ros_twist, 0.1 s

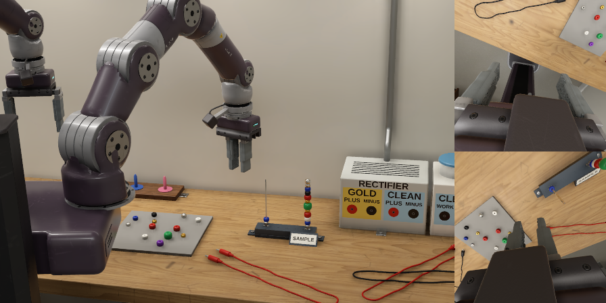R 443 -447 177, 1 -1 -100, -58 -82 0, 23. L 350 -3 317, 0 0 -100, 0 -100 0, 94. Base. Camera -1230 -461 823, 94 2 -34, 1 -100 -3

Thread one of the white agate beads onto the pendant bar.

right_twist: {linear: {x: 0.057, y: 0.152, z: -0.147}, angular: {x: -0.02, y: 0.02, z: 0.40}}
right_gripper: {position: 0.023}
left_twist: {linear: {x: 0.005, y: -0.001, z: -0.001}, angular: {x: 0.00, y: 0.00, z: 0.00}}
left_gripper: {position: 0.094}
cmd_vel: {linear: {x: 0.000, y: 0.000}, angular: {z: 0.00}}
